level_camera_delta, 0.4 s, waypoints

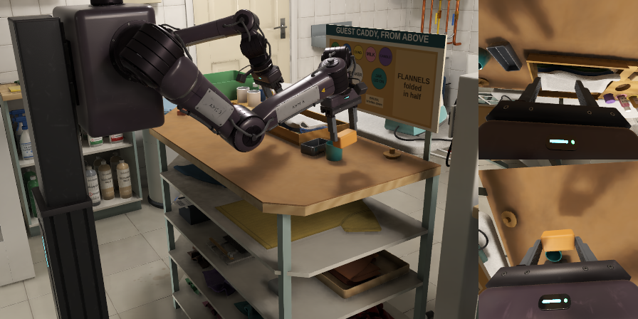R 275 424 1359, 13 99 8, -82 15 -56, 66. L 110 394 1627, 36 91 19, -47 0 88, 69. Base. Camera 528, -1 34 94, 100 4 0

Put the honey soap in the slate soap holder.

R446512633493489510497 L500500500 B500500500
